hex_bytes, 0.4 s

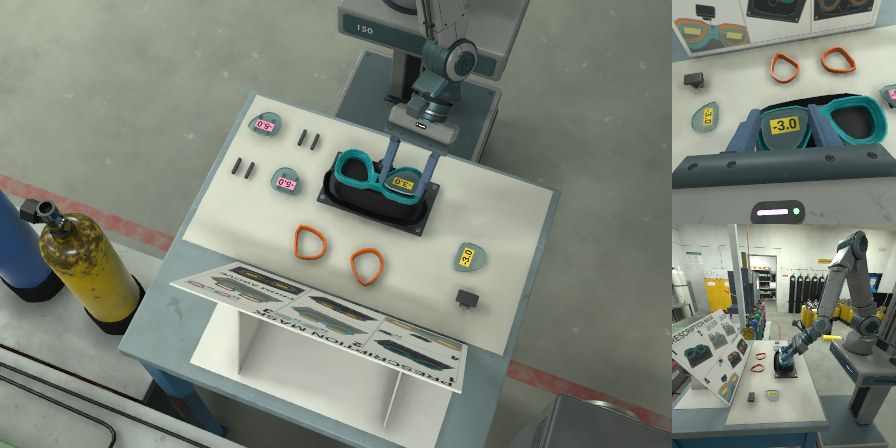R 103 1194 647, -31 70 -64, -90 0 44, 55. Camera 1288, -1 90 43, 100 1 0

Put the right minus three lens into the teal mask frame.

7E57FD8168008008005C0
